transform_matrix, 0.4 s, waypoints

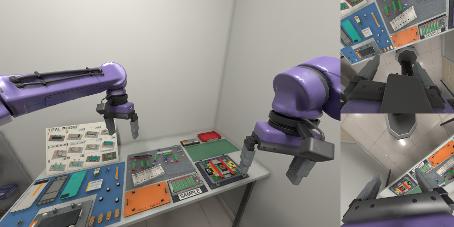R 404 -160 1197, 0 1 -100, 2 100 1, 94. L 474 296 1196, -1 0 -100, 0 -100 0, 94. Base. Head 14 22. Camera 145 22 1435, 90 23 -37, 25 -97 0
right matrix: -1.000 0.016 -0.001 0.404 0.016 1.000 0.011 -0.160 0.001 0.011 -1.000 1.197; gripper: 0.094
left matrix: 1.000 0.000 -0.006 0.474 0.000 -1.000 0.002 0.296 -0.006 -0.002 -1.000 1.196; gripper: 0.094
base: 0.000 0.000 0.000
head: 0.248 0.380

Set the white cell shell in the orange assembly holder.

right matrix: -1.000 0.016 0.004 0.400 0.016 1.000 0.010 -0.159 -0.004 0.010 -1.000 1.198
left matrix: 1.000 0.000 0.000 0.469 0.000 -1.000 0.000 0.298 0.000 0.000 -1.000 1.199
base: 0.043 0.002 0.084
